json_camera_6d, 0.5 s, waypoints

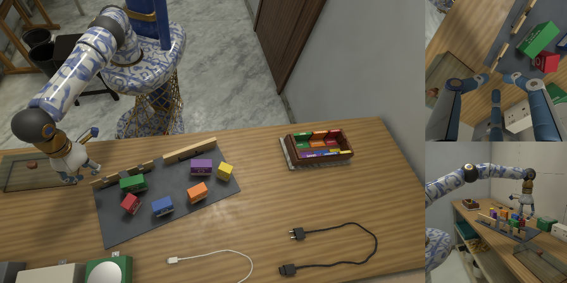R -390 91 692, -6 49 87, 40 81 -43, 29, tips 0 -23 146, 19 11 146, -19 11 146. Base. Camera 1610, 6 -50 -87
{"arm": {"position": [-0.390, 0.091, 0.692], "rotation": [0.913, -0.327, 0.245, 0.405, 0.806, -0.431], "gripper": 0.029, "thumb": [0.000, -0.023, 0.146], "index": [0.019, 0.011, 0.146], "middle": [-0.019, 0.011, 0.146]}, "base": [0.000, 0.000, 0.000]}

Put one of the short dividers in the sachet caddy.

{"arm": {"position": [-0.399, 0.141, 0.769], "rotation": [0.913, -0.324, 0.248, 0.404, 0.806, -0.433], "gripper": 0.029, "thumb": [0.000, -0.023, 0.146], "index": [0.020, 0.011, 0.147], "middle": [-0.020, 0.011, 0.147]}, "base": [0.000, 0.000, 0.000]}
